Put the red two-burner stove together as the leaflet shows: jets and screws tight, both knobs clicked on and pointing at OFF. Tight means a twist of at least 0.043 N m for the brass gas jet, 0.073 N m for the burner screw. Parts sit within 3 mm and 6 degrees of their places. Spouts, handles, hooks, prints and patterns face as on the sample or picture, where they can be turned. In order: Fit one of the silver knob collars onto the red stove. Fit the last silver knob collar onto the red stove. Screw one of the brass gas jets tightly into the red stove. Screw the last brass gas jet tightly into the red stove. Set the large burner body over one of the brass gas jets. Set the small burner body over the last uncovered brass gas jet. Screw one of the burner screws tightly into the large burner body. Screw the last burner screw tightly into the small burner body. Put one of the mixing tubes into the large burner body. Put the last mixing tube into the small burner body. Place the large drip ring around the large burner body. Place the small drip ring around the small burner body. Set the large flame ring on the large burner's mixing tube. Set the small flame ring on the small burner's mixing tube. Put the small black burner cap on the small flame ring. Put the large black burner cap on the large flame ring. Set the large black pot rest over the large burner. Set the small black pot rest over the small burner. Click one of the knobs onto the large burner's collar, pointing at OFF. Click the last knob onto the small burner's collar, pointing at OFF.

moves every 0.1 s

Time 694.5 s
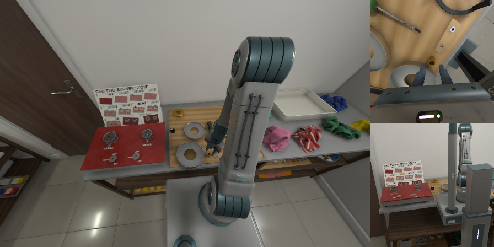C551 R535678334489599491563500422035e536534315

R500511500
R500508501
hold
hold
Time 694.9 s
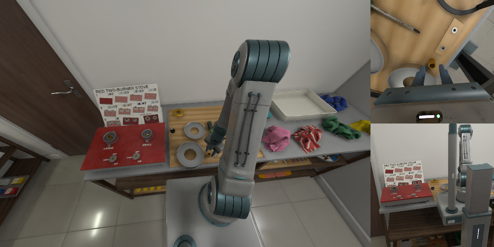C551 R535680334489599491563500422035e538537319

hold
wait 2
R500505500
R499510500
R500512500
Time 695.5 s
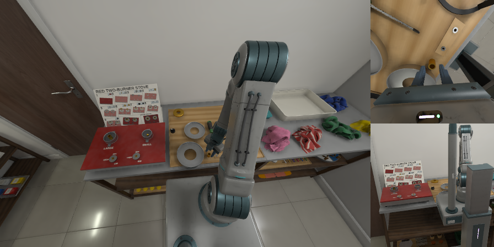C551 R535682334489599491563500422035e539538321

R500511500500501499500
R500510499
R500509500500500500500
R500506500
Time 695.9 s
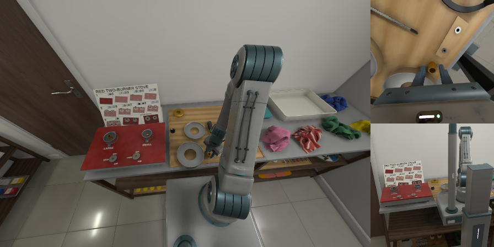C551 R535686334490599491562500422035e540541325

hold
hold
R500500500500500500465
hold
